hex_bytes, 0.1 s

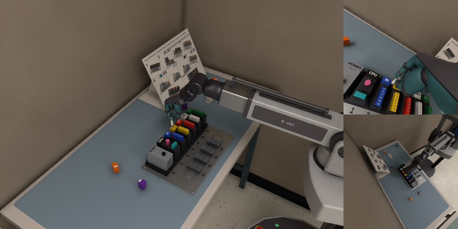R 18 964 1102, 0 99 -13, -76 9 64, 0, tips 15 41 121, 24 59 122, 6 49 121, -8 29 64, -17 31 57. Base. Camera 1142, 1 65 76, 100 -1 0

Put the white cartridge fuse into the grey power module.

90B78580F80A8077B6FE9800800800800800800800800800800800800800800800800800800
